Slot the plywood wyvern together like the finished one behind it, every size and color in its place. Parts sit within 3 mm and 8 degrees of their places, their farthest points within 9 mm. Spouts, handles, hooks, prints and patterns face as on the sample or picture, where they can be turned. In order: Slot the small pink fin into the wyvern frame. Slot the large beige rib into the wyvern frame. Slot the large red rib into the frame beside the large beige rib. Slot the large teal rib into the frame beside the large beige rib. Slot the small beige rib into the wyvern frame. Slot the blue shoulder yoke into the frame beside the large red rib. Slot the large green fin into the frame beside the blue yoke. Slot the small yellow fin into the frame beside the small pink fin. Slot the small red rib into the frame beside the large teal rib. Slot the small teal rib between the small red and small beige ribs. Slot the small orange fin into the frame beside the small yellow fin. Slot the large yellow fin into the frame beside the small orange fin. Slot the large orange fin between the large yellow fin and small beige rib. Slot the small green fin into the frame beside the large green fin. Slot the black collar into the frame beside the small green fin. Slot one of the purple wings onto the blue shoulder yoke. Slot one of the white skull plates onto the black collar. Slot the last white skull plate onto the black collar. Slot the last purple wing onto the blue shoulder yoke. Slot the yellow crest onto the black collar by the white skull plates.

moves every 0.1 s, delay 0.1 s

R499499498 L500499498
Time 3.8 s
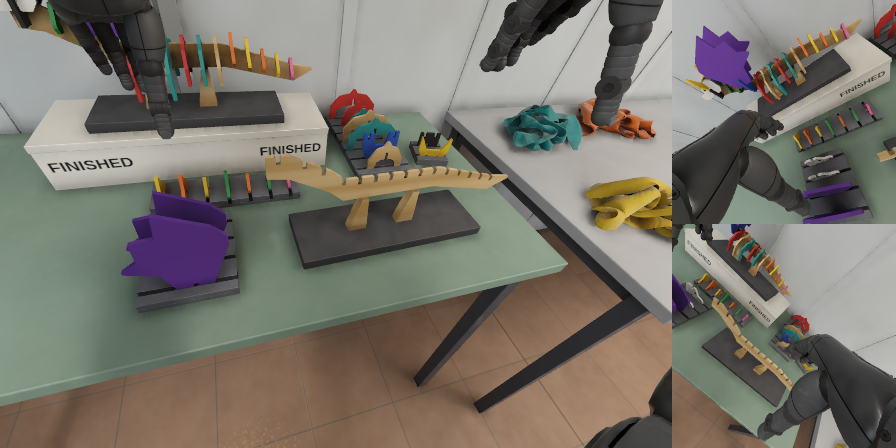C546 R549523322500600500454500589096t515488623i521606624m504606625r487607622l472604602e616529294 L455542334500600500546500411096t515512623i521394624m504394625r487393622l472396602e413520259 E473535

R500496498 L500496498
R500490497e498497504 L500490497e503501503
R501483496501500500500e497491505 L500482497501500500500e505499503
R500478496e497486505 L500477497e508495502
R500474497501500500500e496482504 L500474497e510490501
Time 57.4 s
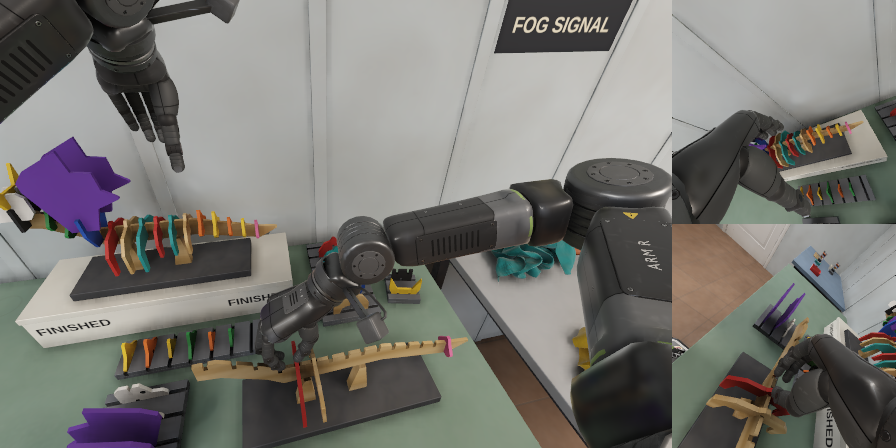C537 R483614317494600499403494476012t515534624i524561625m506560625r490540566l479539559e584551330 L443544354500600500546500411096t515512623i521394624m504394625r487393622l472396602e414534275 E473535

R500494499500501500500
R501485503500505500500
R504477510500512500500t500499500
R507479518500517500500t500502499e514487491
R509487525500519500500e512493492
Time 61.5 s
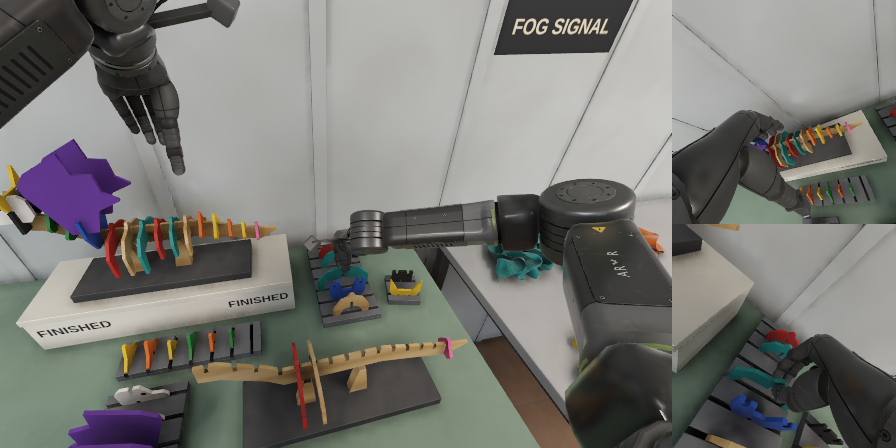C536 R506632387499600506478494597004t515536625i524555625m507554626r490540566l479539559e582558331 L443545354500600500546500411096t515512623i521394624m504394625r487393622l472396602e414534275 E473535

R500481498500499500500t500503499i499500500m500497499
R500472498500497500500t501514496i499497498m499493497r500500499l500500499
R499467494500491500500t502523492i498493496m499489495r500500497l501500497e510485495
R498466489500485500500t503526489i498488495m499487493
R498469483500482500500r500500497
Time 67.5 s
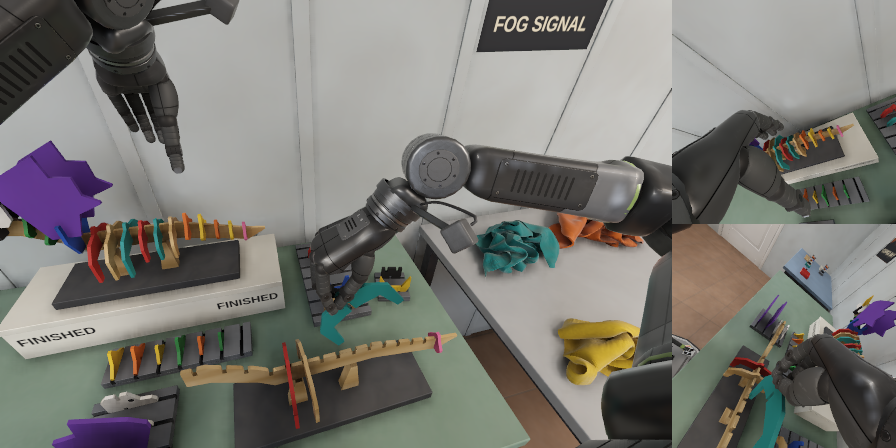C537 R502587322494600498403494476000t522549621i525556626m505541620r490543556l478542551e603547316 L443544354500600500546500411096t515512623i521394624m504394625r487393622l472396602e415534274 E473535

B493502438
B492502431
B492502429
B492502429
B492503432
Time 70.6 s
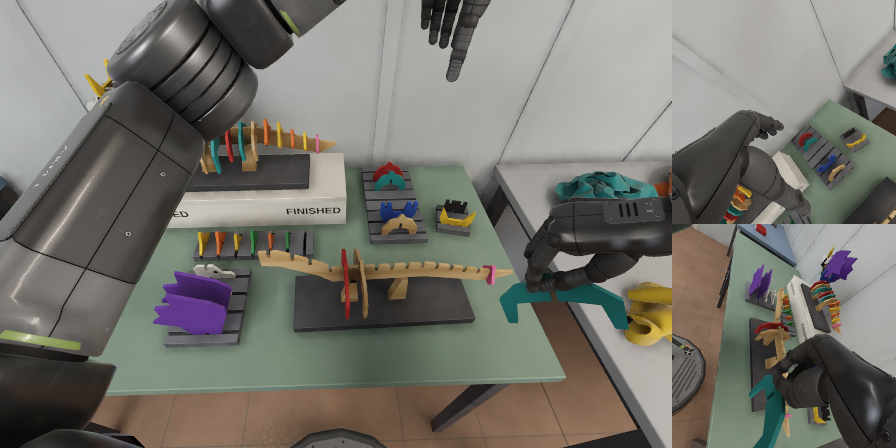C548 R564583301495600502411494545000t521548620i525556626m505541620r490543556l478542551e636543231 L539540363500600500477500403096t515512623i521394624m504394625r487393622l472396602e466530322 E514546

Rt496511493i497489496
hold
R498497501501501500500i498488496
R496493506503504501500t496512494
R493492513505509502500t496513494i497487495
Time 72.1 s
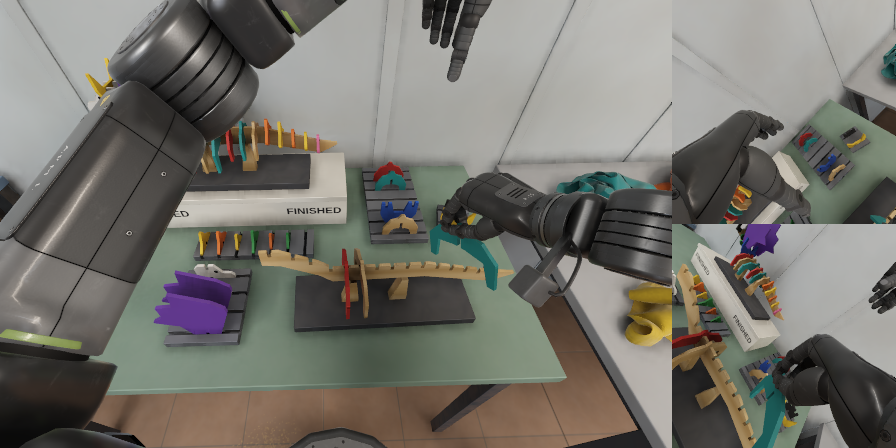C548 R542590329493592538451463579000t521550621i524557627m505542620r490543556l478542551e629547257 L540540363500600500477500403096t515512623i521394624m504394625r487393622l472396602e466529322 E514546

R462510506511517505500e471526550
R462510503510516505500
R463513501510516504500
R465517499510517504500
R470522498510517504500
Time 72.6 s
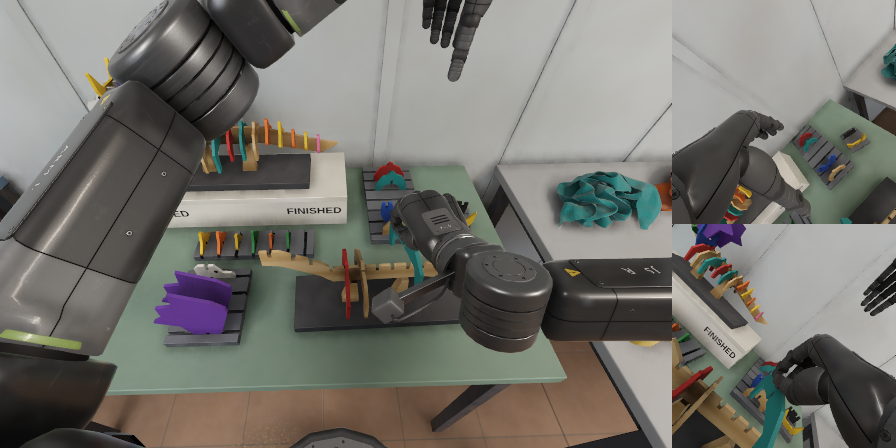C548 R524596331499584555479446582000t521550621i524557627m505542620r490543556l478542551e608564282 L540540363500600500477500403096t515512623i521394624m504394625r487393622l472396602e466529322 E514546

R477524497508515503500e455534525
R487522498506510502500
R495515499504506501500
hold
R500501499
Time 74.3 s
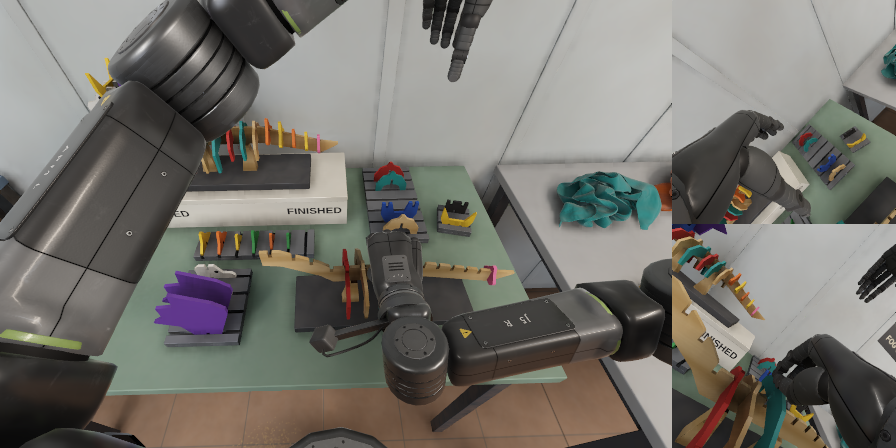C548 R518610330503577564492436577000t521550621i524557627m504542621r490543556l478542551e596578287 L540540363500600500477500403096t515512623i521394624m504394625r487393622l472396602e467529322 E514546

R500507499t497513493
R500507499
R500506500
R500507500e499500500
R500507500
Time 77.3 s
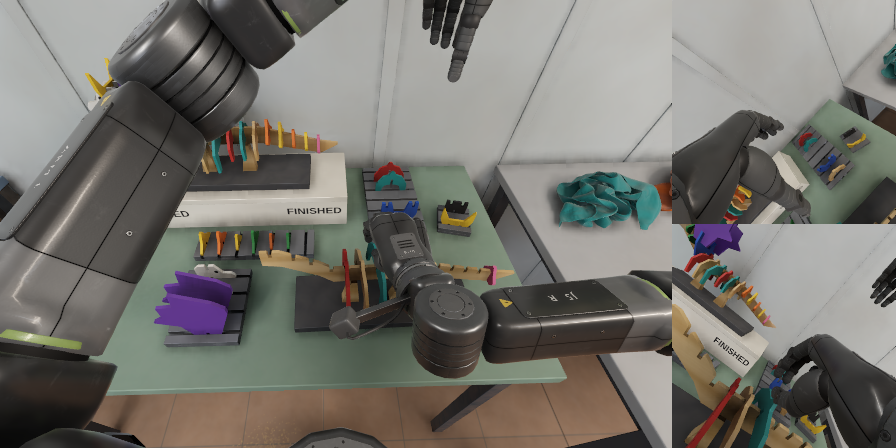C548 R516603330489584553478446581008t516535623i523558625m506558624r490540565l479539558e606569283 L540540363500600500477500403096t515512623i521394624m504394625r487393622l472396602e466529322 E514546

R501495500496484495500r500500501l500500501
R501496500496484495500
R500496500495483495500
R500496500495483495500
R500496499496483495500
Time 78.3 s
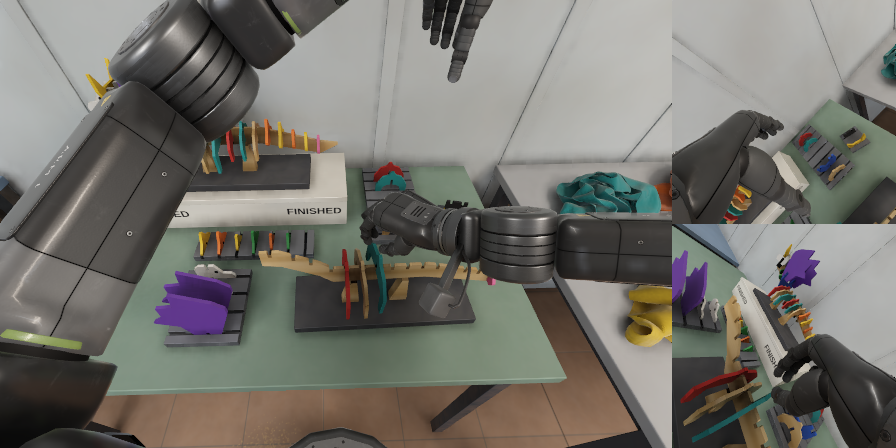C548 R517600330481594529425467557012t515533624i523560626m506561625r490540566l479539560e614539276 L540540363500600500477500403096t515512623i521394624m504394625r487393622l472396602e466530322 E514546

R499499498495483495500
R499500499496483495500
R499500501496484495500
R500500502496485495500e440445506
R500500501496485495500e461474505
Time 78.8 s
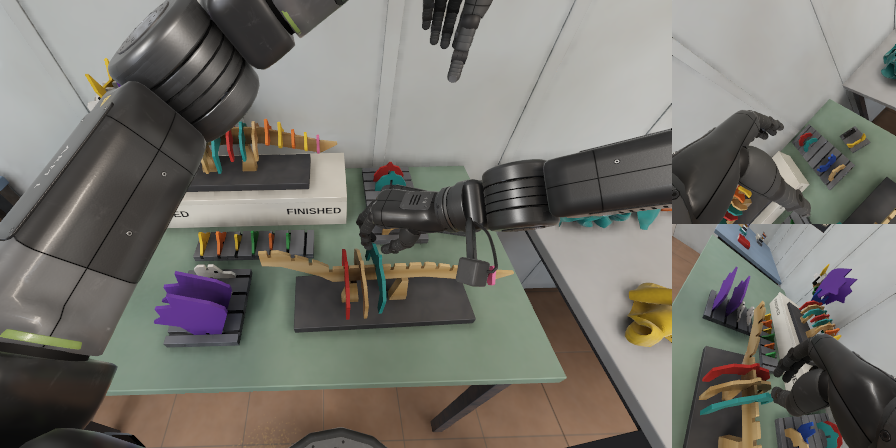C548 R518600330482597518409477534012t515533624i523560626m506561625r490540566l479539560e592507278 L540540363500600500477500403096t515512623i521394624m504394625r487393622l472396602e467530322 E514546

R500503498495483494500e477494508
R500502499496483494500e482500509
R500503499496483495500e484503510
R499503499495483495500e484505511
R498502500495484494500
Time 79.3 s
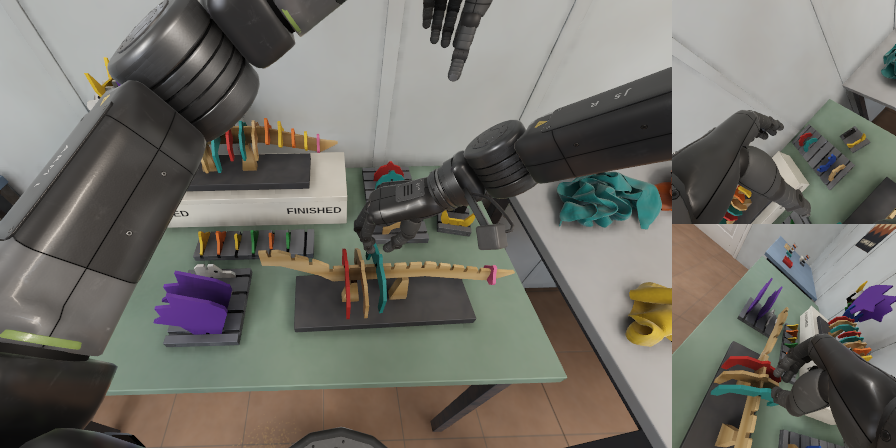C548 R518602329489599505401489506012t515533624i523560626m506561625r490540566l479539560e582506282 L540540363500600500477500403096t515512623i521394624m504394625r487393622l472396602e466529322 E514546

R498503500496486495500e489509511
R498504500498490497500
R500503499499494499500e500508506
hold
R500499499500500500500
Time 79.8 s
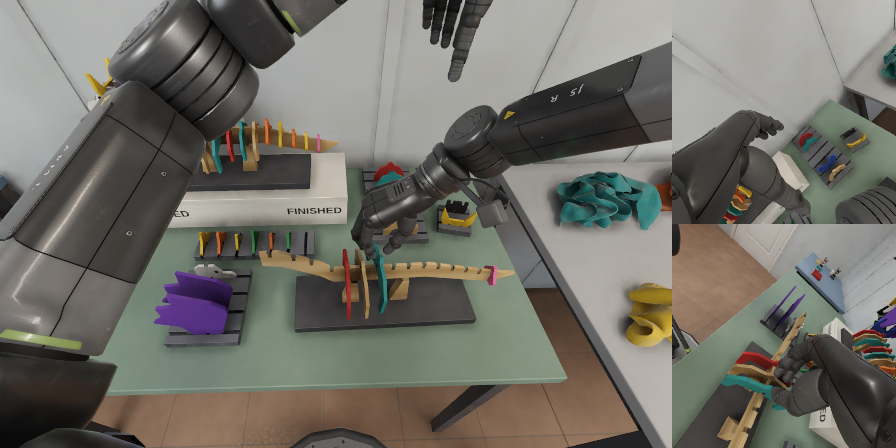C548 R518604329494600499401494490012t515533624i523560626m506561625r490540566l479539560e579509286 L540540363500600500477500403096t515512623i521394624m504394625r487393622l472396602e466529322 E514546

R499499499
hold
R500501499501499501500
R502506499501497504500e515515503
R503510499501496505500e519521505
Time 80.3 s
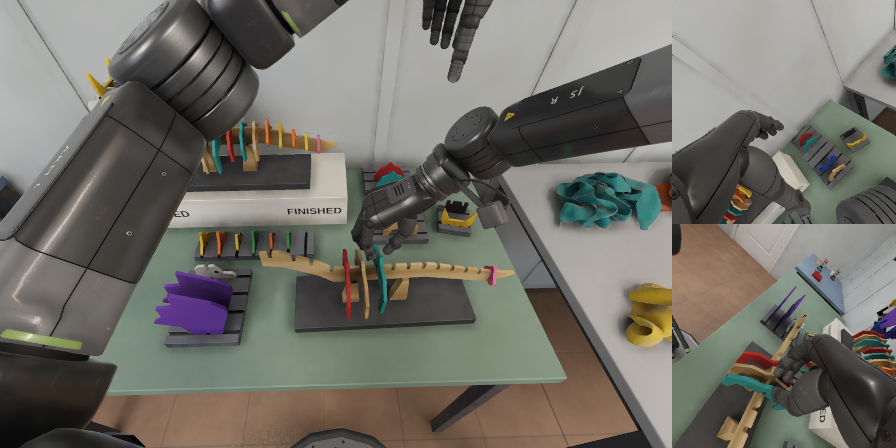C548 R519605329492600500401492488012t515533624i523560626m506561625r490540566l479539560e581512286 L540540363500600500477500403096t515512623i521394624m504394625r487393622l472396602e467529322 E514546

R502512499e513519506
R499511499e507514505
R498510499e505512504
R498506499t500504501i500494500m500495500e504509503
R499502499e504506501
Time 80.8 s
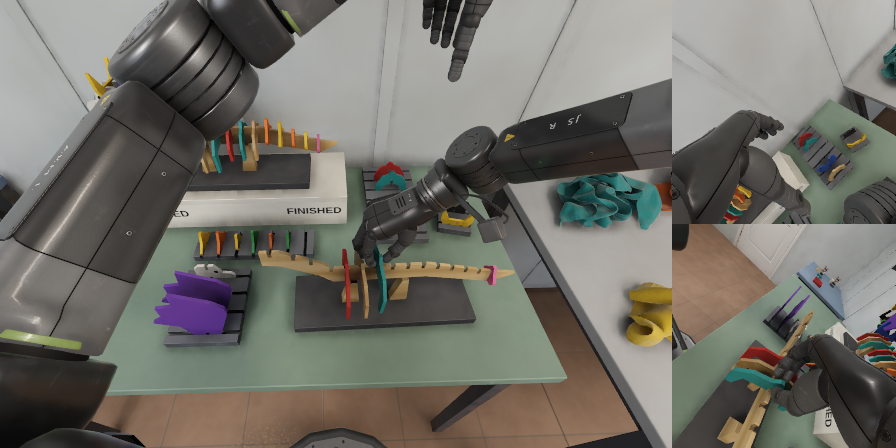C548 R519611329489599500402489486011t515533624i524559626m506560626r490540566l479539560e586519288 L540540363500600500477500403096t515512623i521394624m504394625r487393622l472396602e466529322 E514546

Rt500505500i500493500m500494500e504504500
Rt500501499i500494499m500494499
R499498499500502499500t500500499m500494500e502503501
R497499499499507496500t501511497i499495498m500497498r500500499l500500499e499497499
R497500500499508495500t502521493i498492496m499495496r500500497l501500497
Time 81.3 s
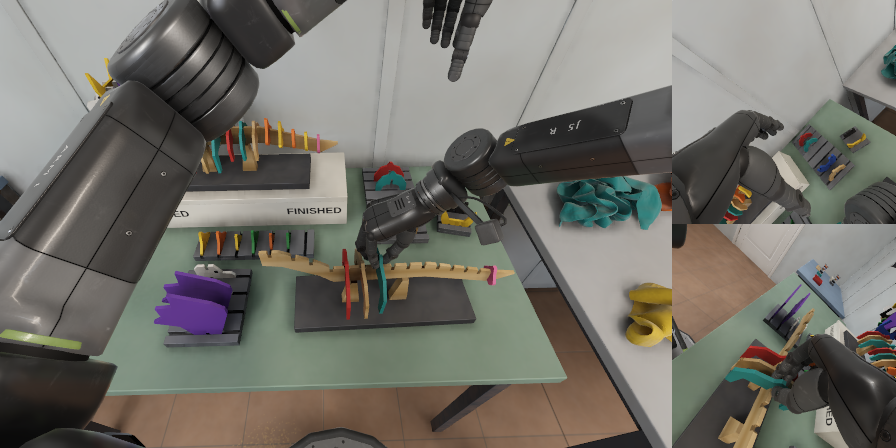C548 R518611329492600500401492491003t515534625i524552626m506553626r490540566l479539559e587519288 L540540363500600500477500403096t515512623i521394624m504394625r487393622l472396602e466529322 E514546

R498502499t503528489i497490495m499492494e499501501
R499504499t503526490r500500497e504508502
R500505499t503524491r500500497l501500497e505509502
R499507499m499490495e502508503
R499508499r500500497e501507503
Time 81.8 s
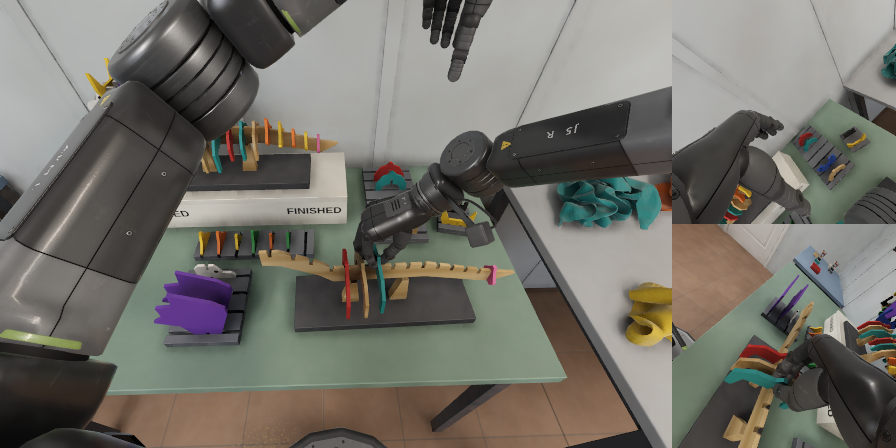C548 R518613330494600500400494495000t514538624i524553625m506554625r491540561l480539555e587521289 L540540363500600500477500403096t515512623i521394624m504394625r487393622l472396602e466529322 E514546

R499507499r500500497l500500498e501506502
hold
hold
Ri497488495r499501498l500501499
hold
Rt503517493i498491496m500492496
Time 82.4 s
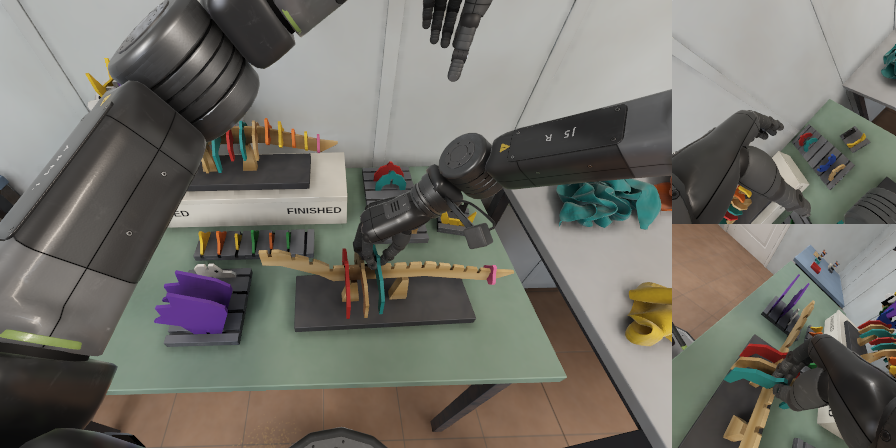C548 R518613330494600500400494495000t514538624i523553625m506554625r490540557l479540552e587521289 L540540363500600500477500403096t515512623i521394624m504394625r487393622l472396602e466529322 E514546

R499502499t501506498i500497499m500497499r500500501l500499500
R499499499t500499500i500501500m500501500r501499501e503503500
Rt500499500e505505500
R500499499t500499500i500502500m500502500l501500501
R500498499t500498500i500503500m500503500
R500496499t500496500i500506500m500505500r500500501
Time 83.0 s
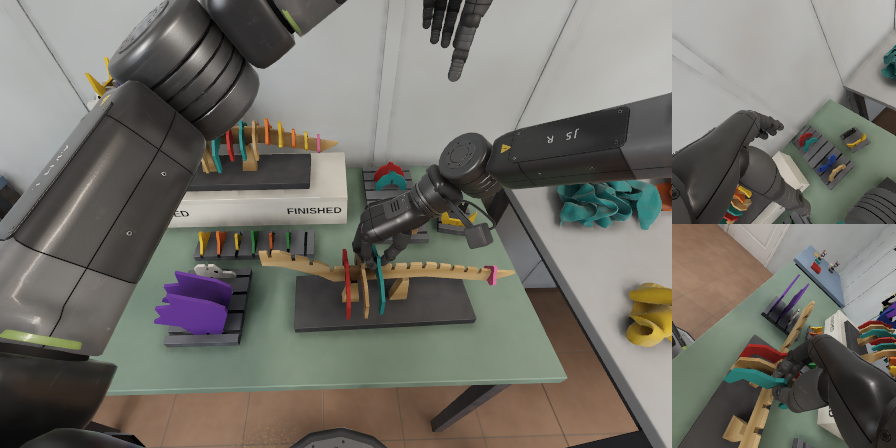C548 R518613329494600499400494494005t514536625i524555626m506556625r491540558l479539553e589522289 L540540363500600500477500403096t515512623i521394624m504394625r487393622l472396602e466529322 E514546

R499490499r499500503l500500503
R499484499t500498500
R497482499t501500500r499501505l500499503
R494484499l500500502
R490491499r500501503l500500502
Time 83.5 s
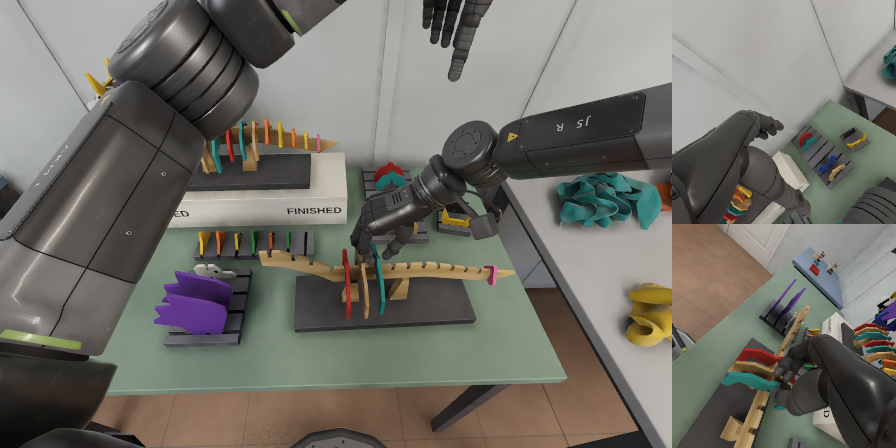C548 R518607329494600500400494494013t515532625i524561626m506561625r490540563l479539556e588518287 L540540363500600500477500403096t515512623i521394624m504394625r487393622l472396602e466529322 E514546

R489496499r500500502l500500502
R492501499r500500502e498504503
R497503499l500500502e503508503
R502505499e506509502
R504506499e505509502
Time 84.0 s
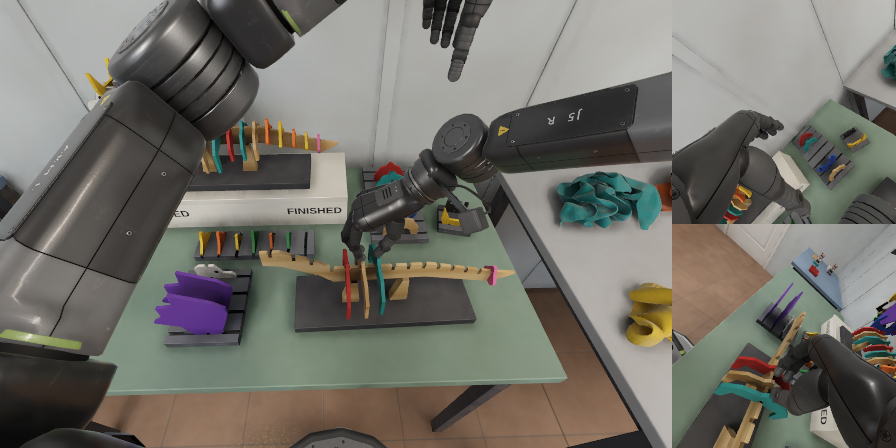C548 R514607329494600499400494494013t515533625i524561626m506561625r490540566l478539559e588520288 L540540363500600500477500403096t515512623i521394624m504394625r487393622l472396602e467529322 E514546

R503508499e504509502
R502509499
R500509499t499498500
Rt498497501
hold
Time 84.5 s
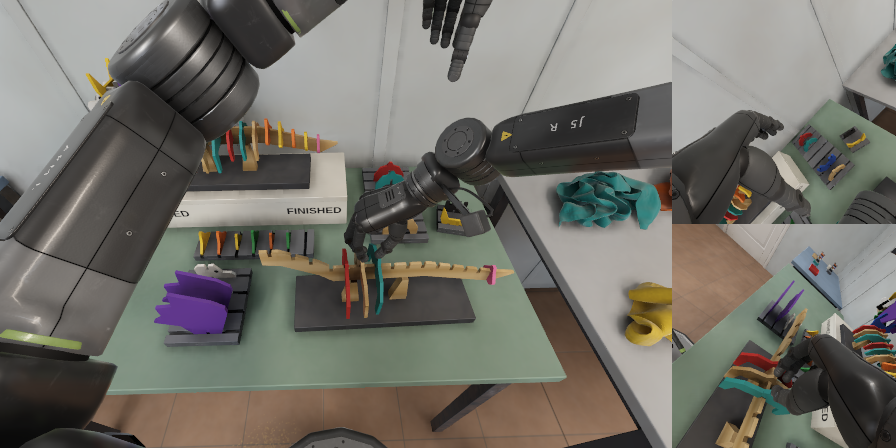C548 R515608330494600500400494494011t516535624i524561626m506561625r490540566l478539560e588521289 L540540363500600500477500403096t515512623i521394624m504394625r487393622l472396602e466529322 E514546

Rt498496501
hold
Rt498496501
R500503499
R500505499
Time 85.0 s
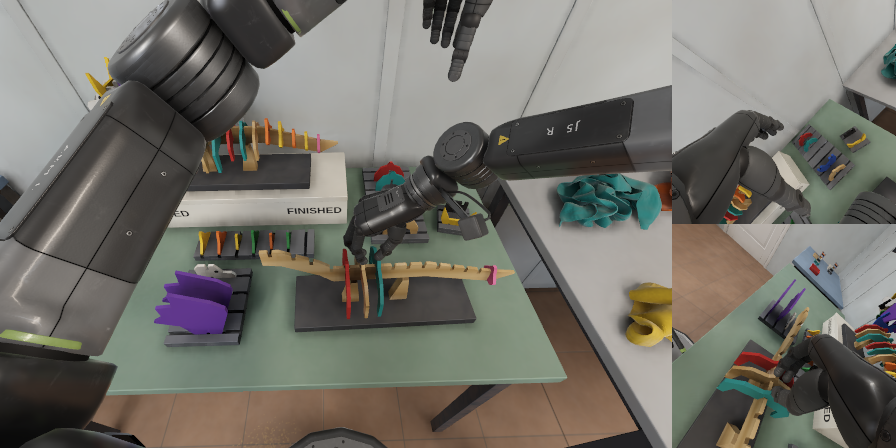C548 R515609330494600500400494494011t515534624i524561626m506561625r490540566l478539560e589522289 L540540363500600500477500403096t515512623i521394624m504394625r487393622l472396602e467529322 E514546

R501507499t498496501
R501507499
R500506499t499495501
hold
hold
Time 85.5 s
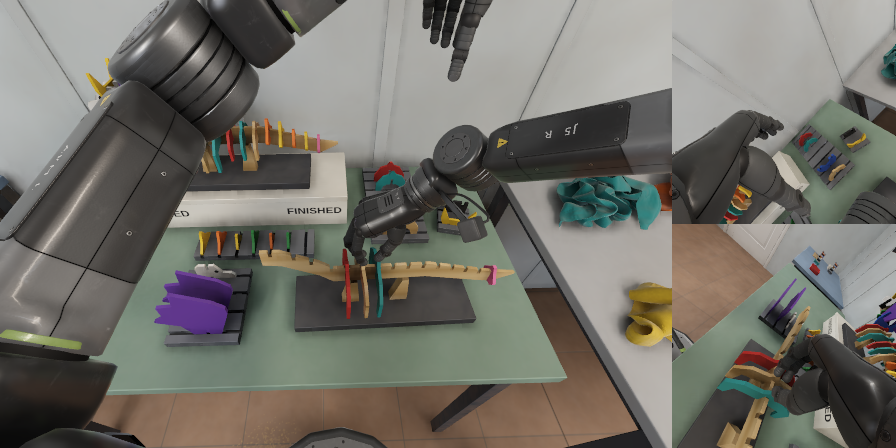C548 R515610330494600500400494494011t515534624i524561626m506561625r490540566l478539560e588522289 L540540363500600500477500403096t515512623i521394624m504394625r487393622l472396602e467529322 E514546

R501500499t498494501
R501492499
R500477499
R499463499t501501500
R499455498t501504500
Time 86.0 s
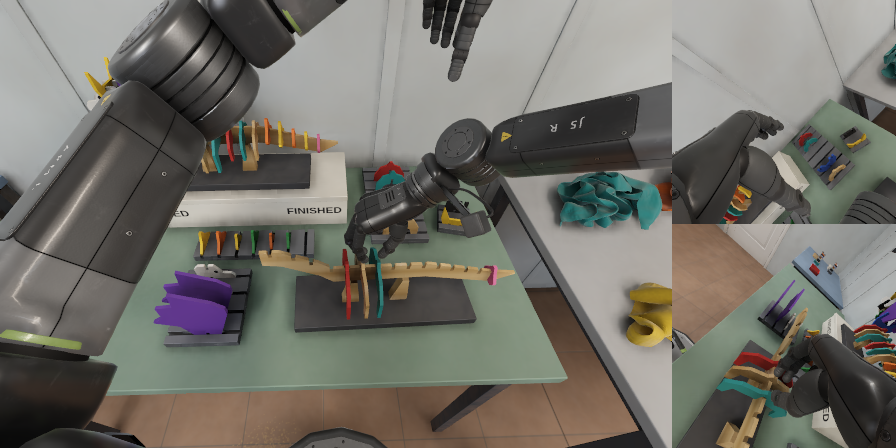C548 R515604329494600500400494494017t513529625i524561626m506561625r490540566l478539560e589517286 L540540363500600500477500403096t515512623i521394624m504394625r487393622l472396602e466529321 E514546

R499454498
R499460499
R500470500t501501499
R500485500
R500497500
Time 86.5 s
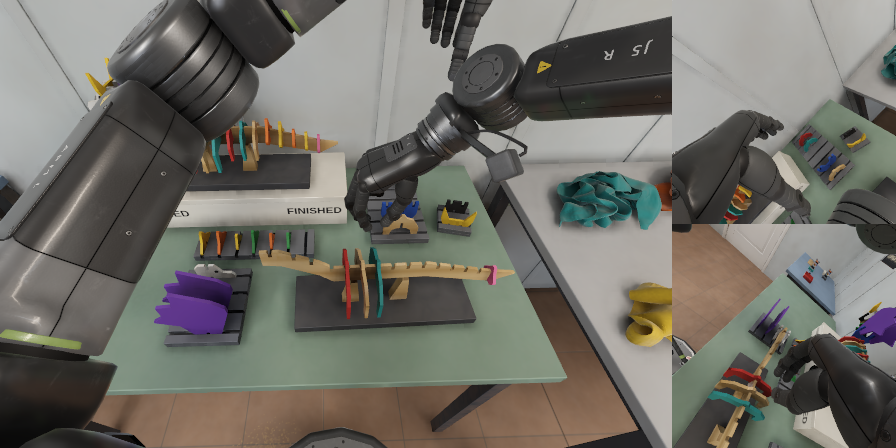C548 R516584329494600500400494494013t515533625i524561626m506561625r490540566l478539560e589508281 L540540363500600500477500403096t515512623i521394624m504394625r487393622l472396602e467529322 E514546

hold
hold
hold
hold
R498499499
R495498500501500502500
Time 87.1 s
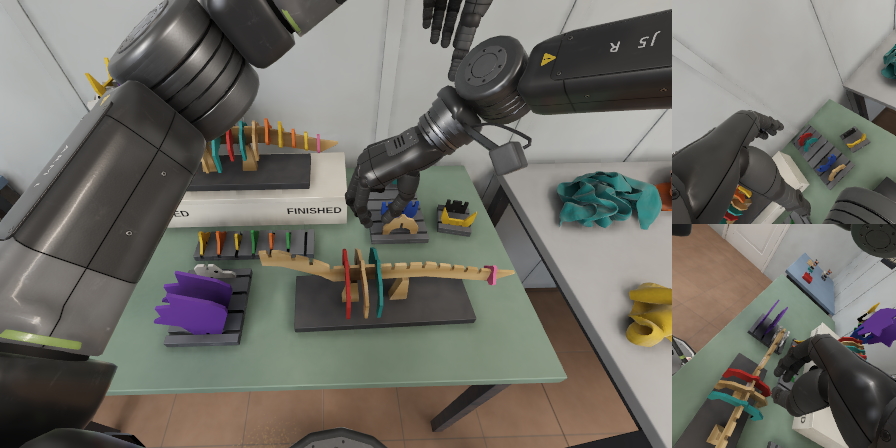C548 R515585329494600500400494494013t515533624i524561626m506561625r490540566l478539560e589509281 L540540363500600500477500403096t515512623i521394624m504394625r487393622l472396602e466529322 E514546

R490496502502501505500
R486494503502501508500e501504502
R483492505503502510500e500504503
R480490508504503512500e502507504
R477488510505504514500e503510505
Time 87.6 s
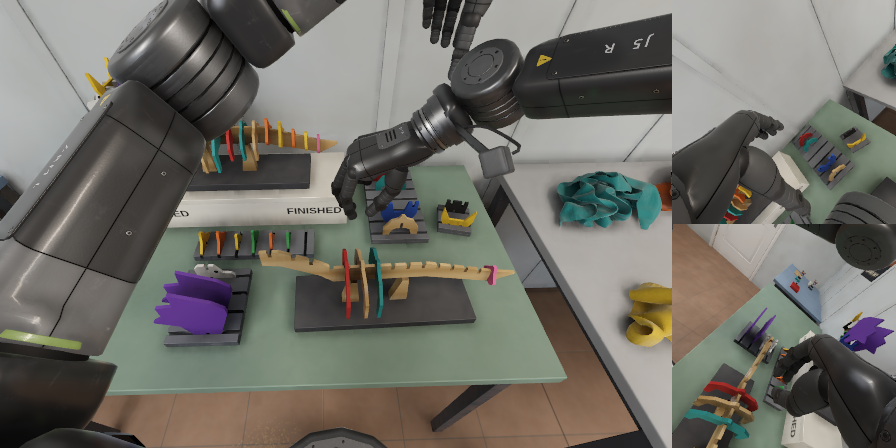C548 R507582332479598504402479497013t515533624i524561626m506561625r490540566l478539560e590511282 L540540363500600500477500403096t515512623i521394624m504394625r487393622l472396602e467529322 E514546

R476486513506505515500e503511505
R477484516506507516500e504513506
R478482519506509516500e504513506
R481482522506512516500e505515506
R485483524505514515500e505518507
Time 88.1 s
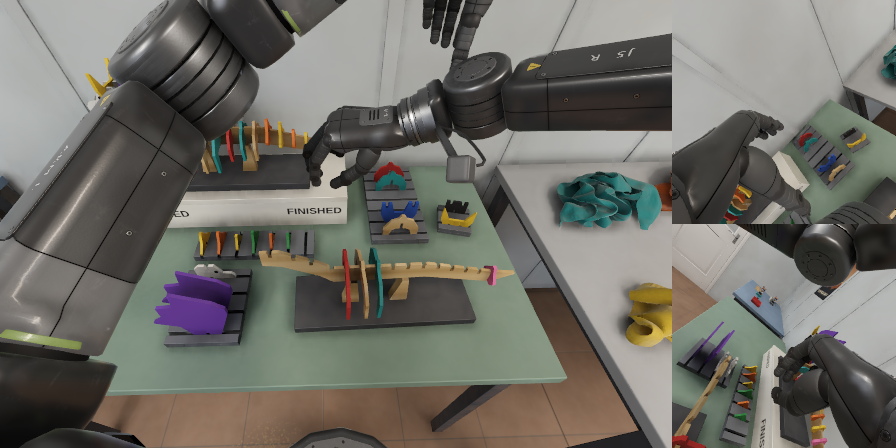C548 R495573342455587519412453506013t515533624i524561626m506561625r490540566l478539560e591517285 L540540363500600500477500403096t515512623i521394624m504394625r487393622l472396602e467529322 E514546

R490485527504516514500e505519507
R495489529503518512500e504519507
R501495529500520509500e506521506
R507502527497520505500e506520505
R514508526495521501500
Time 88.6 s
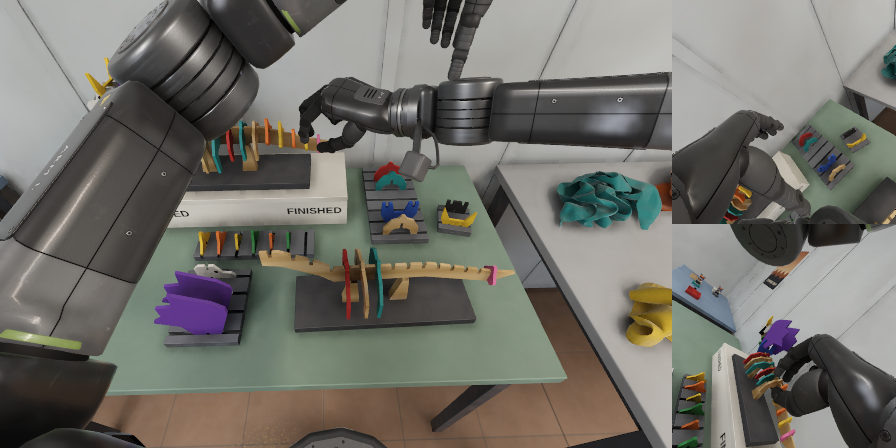C548 R493569359449578537429438532013t515533624i524561626m506561625r490540566l478539560e594526288 L540540363500600500477500403096t515512623i521394624m504394625r487393622l472396602e466529322 E514546

R521516523491521497500e508522503
R529525518488519494500e509522502
R540530514486516489500e513521498
R557527514489514482500e515516495
R573523514491511477500e518509490
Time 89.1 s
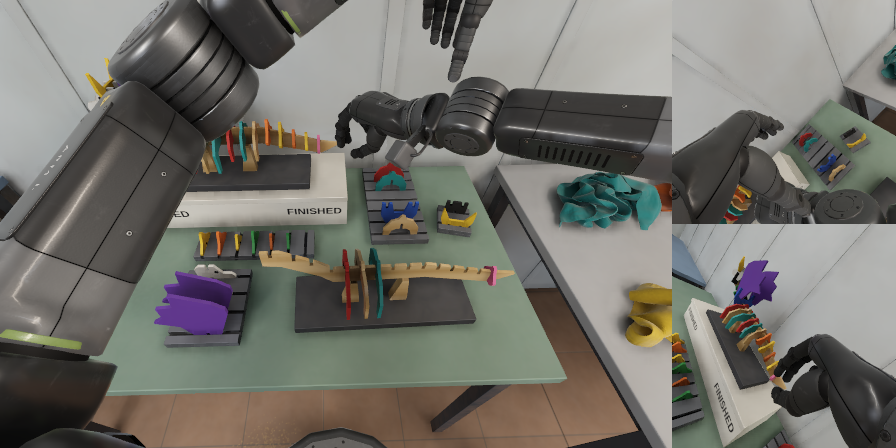C548 R513582369475591533436459565013t515533624i524561626m506561625r490540566l478539560e600536287 L540540363500600500477500403096t515512623i521394624m504394625r487393622l472396602e467529322 E514546

R581516511493506476500e519503487
R582515503491502477500e519505487
R577512493489498479500
R570510485487494483500
R565508478486490486500
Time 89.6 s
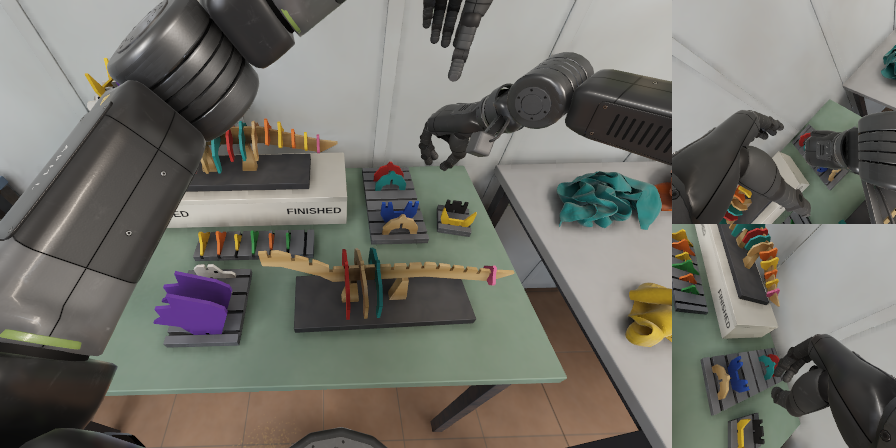C548 R556591369512598517428497570013t515533624i524561626m506561625r490540566l478539560e610539280 L540540363500600500477500403096t515512623i521394624m504394625r487393622l472396602e466529322 E514546

R558504474486487490500e515504486
R550502471486485494500e513503486
R544499469487483497500e512502486
R538496469489482500500e511503487
R533493470492482503500e511503487
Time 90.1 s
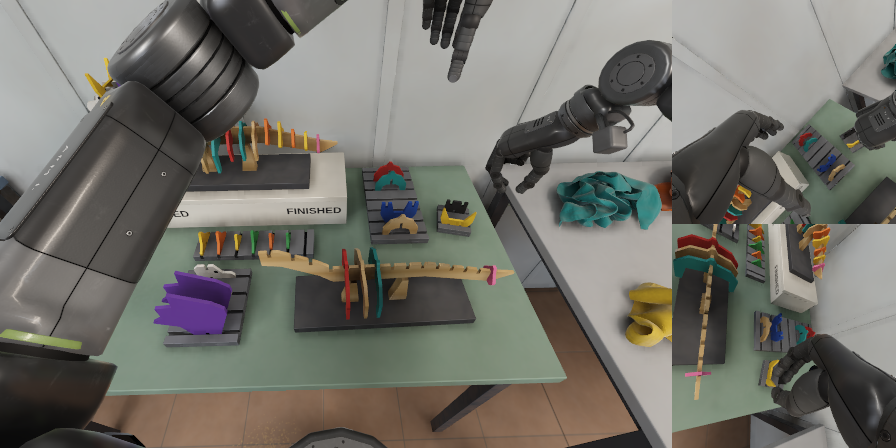C548 R582592353519598499413517546013t515533624i524561626m506561625r490540566l478539560e618541272 L540540363500600500477500403096t515512623i521394624m504394625r487393622l472396602e466529322 E514546

R528492470493481505500e510505488
R525491472495482507500e510504489
R521491475497483508500e508503490
R517490478499484508500e507502491
R514490480500486508500e506502493
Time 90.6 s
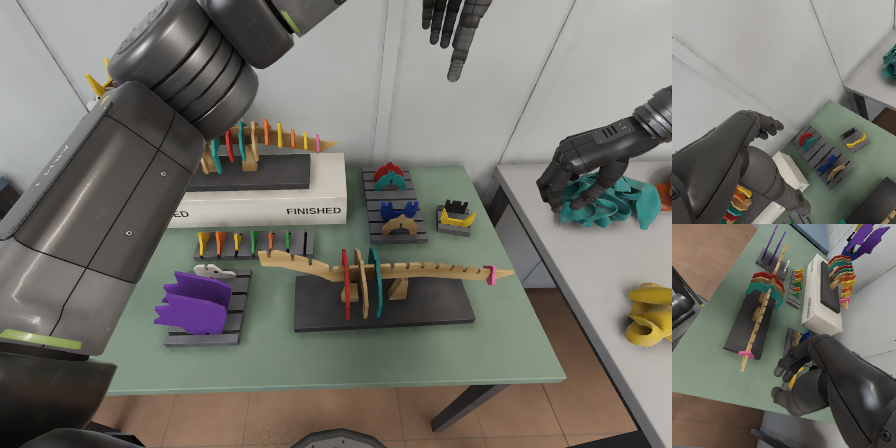C548 R595588340507600497401508515013t515533624i524561626m506561625r490540566l478539560e623543265 L540540363500600500477500403096t515512623i521394624m504394625r487393622l472396602e466530322 E514546

R513490482500488507500e505501493
R510491485501490506500e504501495
R508492487501491506500e503501496
R506494490501493505500
R503495493501495503500
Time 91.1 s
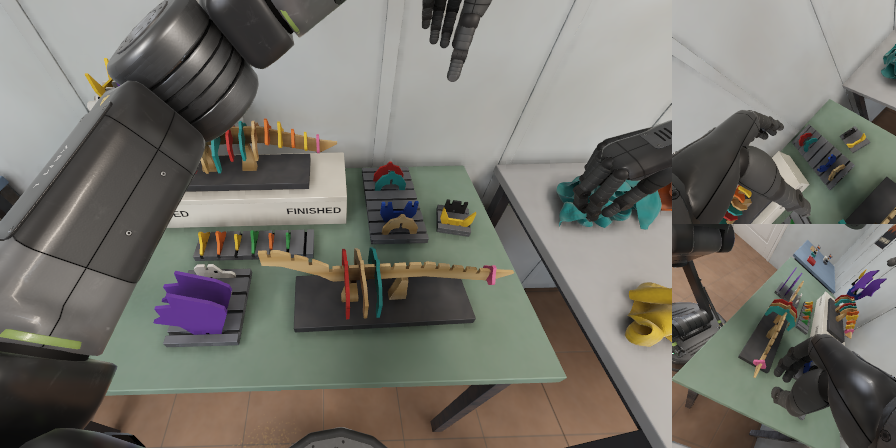C548 R601584332496600499400496496013t515533624i524561626m506561625r490540566l478539560e625543262 L540540363500600500477500403096t515512623i521394624m504394625r487393622l472396602e466529322 E514546

R501497496
hold
R499499499500500500500
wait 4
Li501500500r500511501l500502501
Li502500500m501500500r500542494l502524507
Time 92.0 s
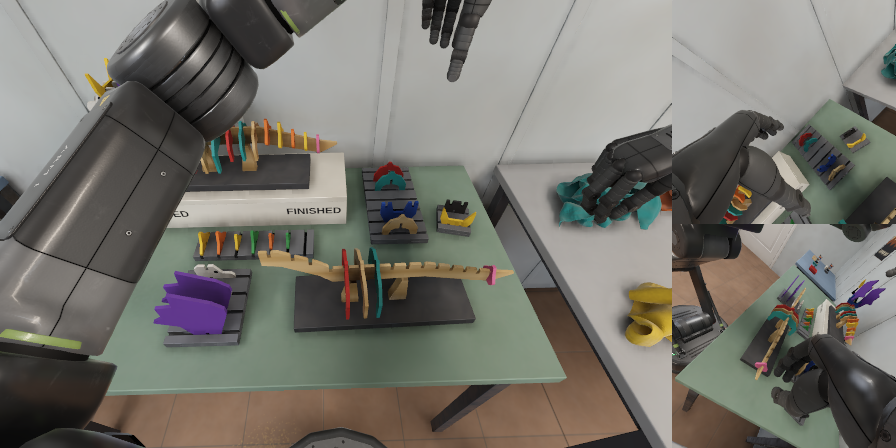C548 R601584332495600500400494494013t515533624i524561626m506561625r490540566l478539560e626543261 L539540363500600500477500403096t515512623i521394624m504394625r487393622l472396602e466529322 E514546

Lm502500500r502564467l506554496
Li502500500r503553447l507562469
Lr502526452l504540454
Ll502514464
Lr500500493l501500484
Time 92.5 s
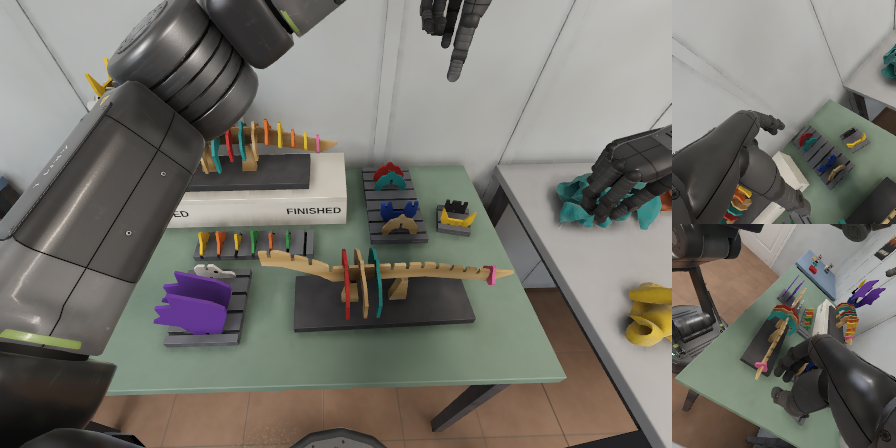C548 R601584332495600500400495494013t515533624i524561626m506561625r490540566l478539560e626543261 L539540363500600500477500403096t515512623i524395624m506394625r490460571l478462571e466529322 E514546

Li500502501r500499497l501500493
L499498499t500494501i500509501m500506500
L499496499t500489501i500514501m500512500e501494498
L498498500t500489501i500512500m500512500e498492498
R498498499 L498505501500499500500t500488500i500510499m500512500e498497500
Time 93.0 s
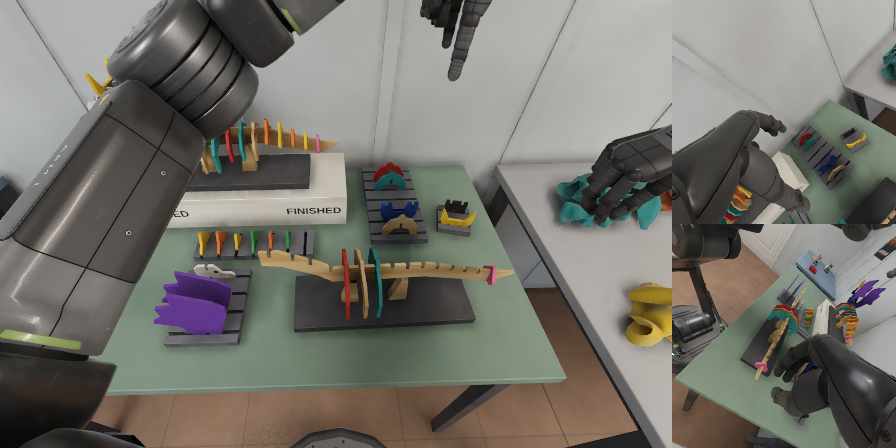C548 R601584332495600500400495494013t515533624i524561626m506561625r490540566l478539560e626543261 L540539363500600500477500403086t515504624i524406626m506402625r490460566l479461560e465528321 E514546

L498514502501498501500t500487500i500511500m500512500e498505502
L498521502501498501500t500487500i500512500m500512500
L498527503501498501500t500487500i500513500m500512500
L498530504501497502500t500488500i500512500m500512500
L498532504501497502500t500490500i500512500m500512500
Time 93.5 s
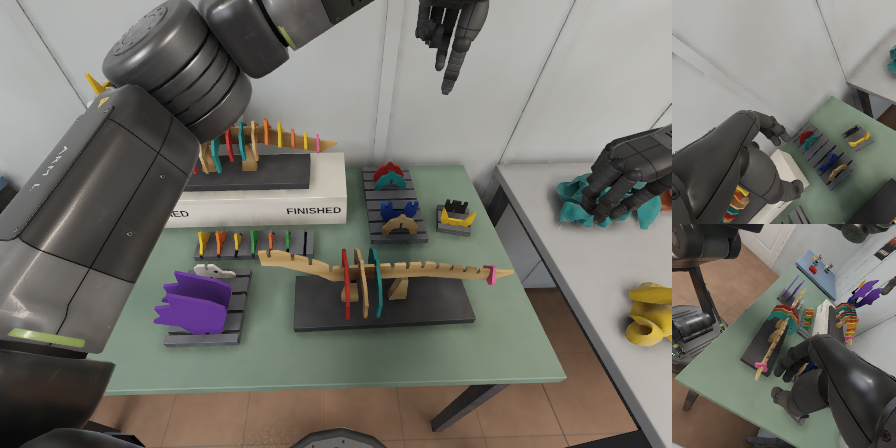C548 R601584332495600500400495494013t515533624i524561626m506561625r490540566l478539560e626543261 L539550365498600502480501402050t515486624i524423625m506420625r490460566l479461560e464533324 E514546

L499532503501497502500t500491500i500512500m500512500
L498533503501497502500t500491500i500511500m500512500
L498532503501497502500t500490500i500505500m501507500
L498533504501497501500t500491500i500504500m500505500e501515503
Re500499501 L499532504501497501500t500497499i500504499m500503499e502515502
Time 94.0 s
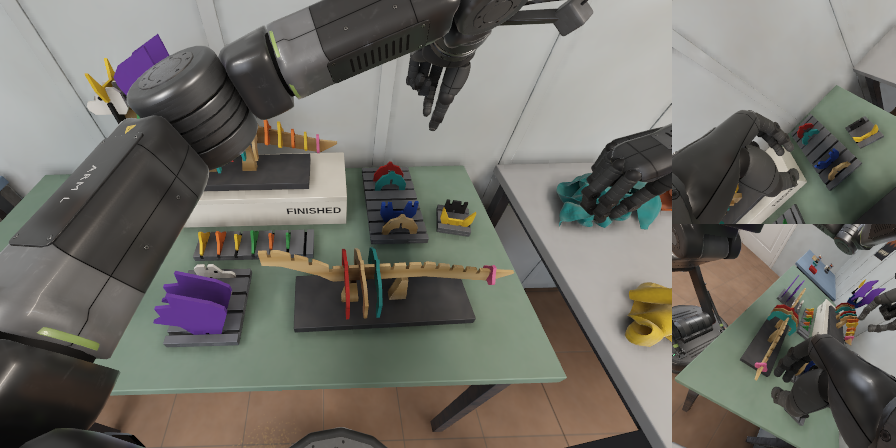C548 R601584332495600500400495494013t515533624i524561626m506561625r490540566l478539560e626544261 L539567367494600503486502401020t515472624i524438625m506436625r490460566l479461560e463542325 E514546

L498532504500497502500t501485495i499510497m499510496r500500498l500499498e503515501
L499531503501497502500t500499500i500501500m500501500r500500501l500499500e503514500
L498534503501497502500t501490498i499503499m500504499r500500499l500499499
L499533503501497502500t499506502i500495501m501497502r500500501l500500501
L498532504t500499500i500499500m500501500
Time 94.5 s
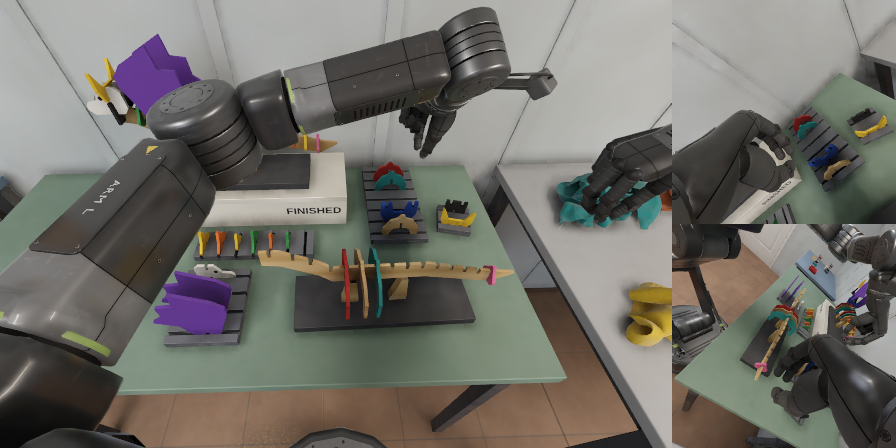C548 R601584332495600500400495494013t515533624i524561626m506561625r490540566l478539560e626543261 L539585369490599504491503400005t516462623i523444624m506442624r490460565l478460559e464551326 E514546

L498532504501498501500t499505502i501496501m500498501
L498533504501497502500m500498501
L499532503501497502500l501500500
L499532503501497502500e507514497
L499532503502497502500e507516496
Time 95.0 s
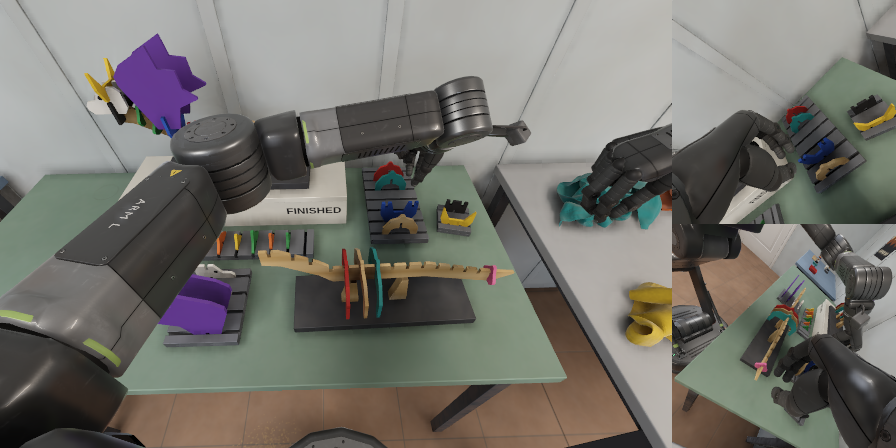C548 R601584332495600500400495494013t515533624i524561626m506561625r490540566l478539560e626543261 L538603372487599504496504400012t515467625i524440625m506439625r490460566l479461559e467560325 E514546

L499532503501497501500e508520495
L499532502501497501500e509519495
L498529501501497501500
L498525500501498501500
L499517500501499501500
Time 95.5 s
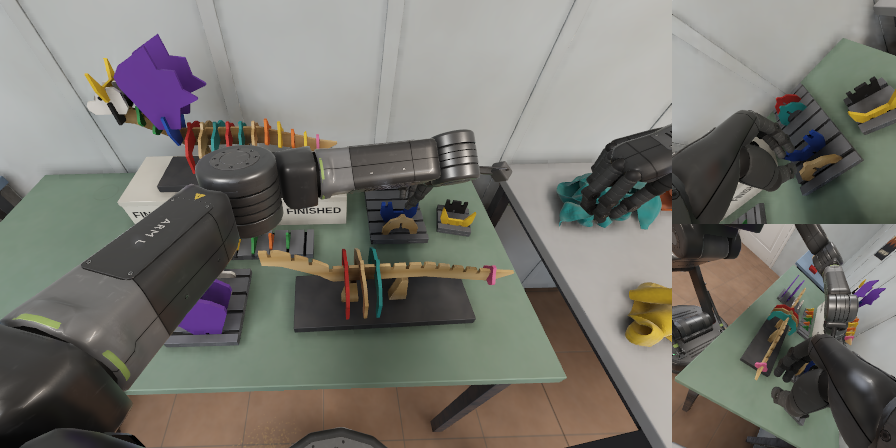C548 R601584332495600500400495494013t515533624i524561626m506561625r490540566l478539560e626543261 L538620373484599505501505400013t515467625i524440625m506439625r490460566l479461559e470569323 E514546

L499511500
L499505499
hold
hold
L499500500
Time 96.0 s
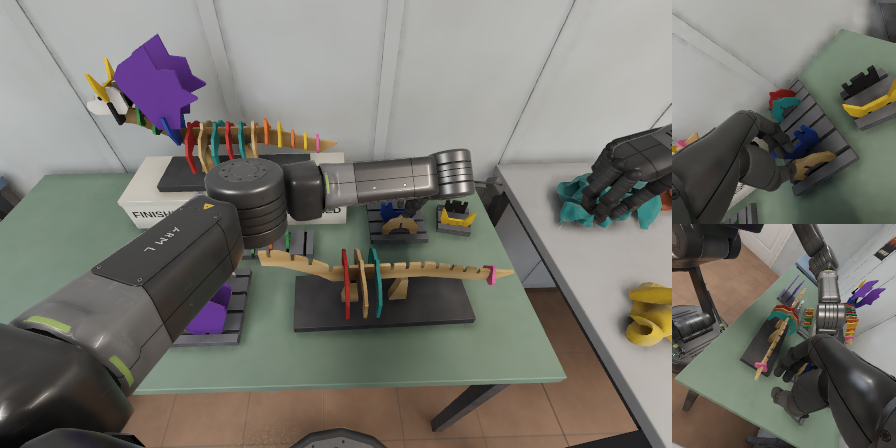C548 R601584332495600500400495494013t515533624i524561626m506561625r490540566l478539560e626543261 L538625373483598506502506400013t515467625i524440625m506439625r490460566l479461559e471570322 E514546

L499506499
L499512499500499500500
L499514499
L499512499t500496500i500502501m500503500
L499508499t500494500i500504501m500505500
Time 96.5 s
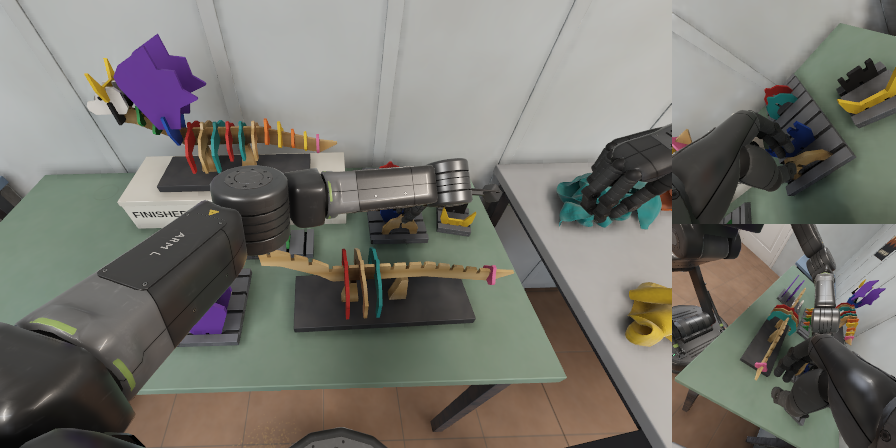C548 R601584332495600500400495494013t515533624i524561626m506561625r490540566l478539560e626543261 L538630373482598505503506400012t515466625i524440625m506440626r490460566l479461559e472574321 E514546

L499504499t500494500i500505500m500506500
L499500499t500494500i500507500m500506500
L499497499t500499499m500501499
L499494499t501491496i499505498m500504497r500500499l500500499
L499490499t502483493i498507496m499507496r500500497l500500497
